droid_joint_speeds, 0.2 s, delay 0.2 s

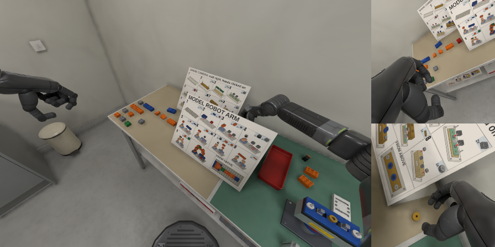R joints 69 51 -76 76 63 -50 26, 601 -337 950, -1 1 -100, 100 7 -1, 36, tips 15 21 125, 24 72 125, 6 72 125, -10 40 66, -21 39 60. L joints 88 87 -57 115 103 -81 1, 369 362 1214, 0 0 -100, -86 51 0, 15, tips 17 -26 107, 17 -68 108, 6 -43 74, -10 -40 66, -22 -39 59. Torso joints 375. Base. Head 0 45. Camera 74 1 1469, 71 0 -71, 0 -100 0

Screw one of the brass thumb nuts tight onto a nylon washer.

[-0.01, -0.09, -0.14, -0.13, -0.13, 0.06, 0.26, 0.63, 0.000, 0.000, 0.000, 0.000, 0.000, 0.000, 0.000, 0.000, 0.000, 0.000, 0.000, 0.000, 0.000, 0.000, 0.000, 0.01, -0.01, 0.00, -0.01, 0.00, -0.01, 0.00, 0.84, 0.000, 0.000, 0.000, 0.000, 0.000, 0.000, 0.000, 0.000, 0.000, 0.000, 0.000, 0.000, 0.000, 0.000, 0.000, -0.003, 0.000, 0.000, 0.00, 0.00, 0.00]
